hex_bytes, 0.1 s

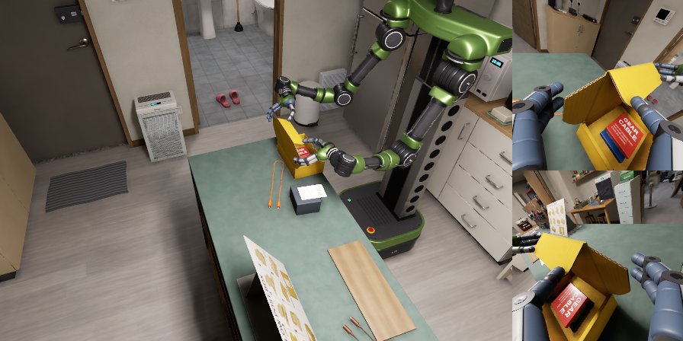R 97 1029 1457, -38 33 -86, -85 25 47, 95, tips 0 -57 145, 12 56 147, -12 56 147. L 186 1030 1202, -83 33 44, 37 -25 89, 97, tips 0 57 145, 12 -57 147, -12 -56 147. Base. Camera 2064, -1 69 72, 100 2 0

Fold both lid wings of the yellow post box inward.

7EB7C78267C47658924218008008008008008008008008007ED83C82381B7627723D3800800800800800800800800800800800800
